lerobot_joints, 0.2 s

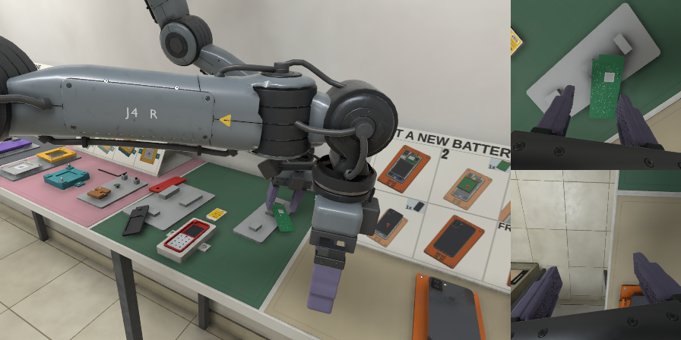R joints 6 0 -13 86 16 -93 9, 460 -180 180, 0 0 -100, 22 98 0, 94. L joints 19 5 -18 51 -38 -76 -28, 429 186 56, -19 9 -98, 97 20 -17, 55. Torso joints 746. Base. Camera 366 -497 470, -1 90 -43, 100 4 6
{"right_j1.pos": 6.0, "right_j2.pos": -0.5, "right_j3.pos": -12.6, "right_j4.pos": 86.4, "right_j5.pos": 16.0, "right_j6.pos": -92.8, "right_j7.pos": 9.3, "right_grip.pos": 100, "left_j1.pos": 19.0, "left_j2.pos": 5.2, "left_j3.pos": -18.2, "left_j4.pos": 50.6, "left_j5.pos": -37.9, "left_j6.pos": -76.3, "left_j7.pos": -28.0, "left_grip.pos": 59, "t1.pos": 745.9, "forward.pos": 0.0, "left.pos": 0.0, "turn_left.pos": 0.0}

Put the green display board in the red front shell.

{"right_j1.pos": 6.0, "right_j2.pos": -0.5, "right_j3.pos": -12.6, "right_j4.pos": 86.4, "right_j5.pos": 16.0, "right_j6.pos": -92.8, "right_j7.pos": 9.3, "right_grip.pos": 100, "left_j1.pos": 21.1, "left_j2.pos": 4.7, "left_j3.pos": -18.3, "left_j4.pos": 47.3, "left_j5.pos": -34.2, "left_j6.pos": -76.4, "left_j7.pos": -26.0, "left_grip.pos": 59, "t1.pos": 745.8, "forward.pos": 0.0, "left.pos": 0.1, "turn_left.pos": 0.0}
